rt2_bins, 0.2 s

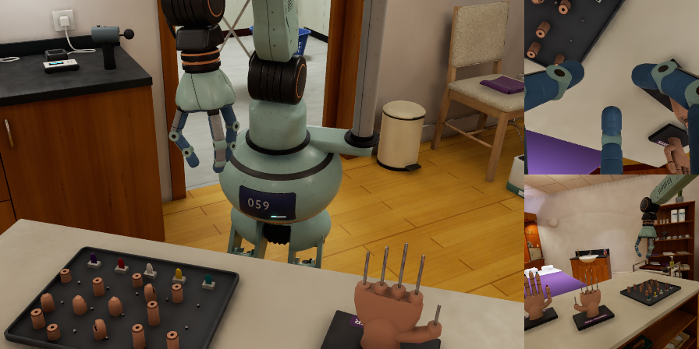R 440 -4 280, 8 12 -99, -10 99 11, 41, tips 0 -33 147, 23 13 147, -23 13 147. Base. Camera 1192 267 684, -85 -21 -48, -25 97 1

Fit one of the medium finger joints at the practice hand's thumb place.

0 137 119 108 125 131 129 202 128 131 127 125 126 127 131 126 127 128 128 128
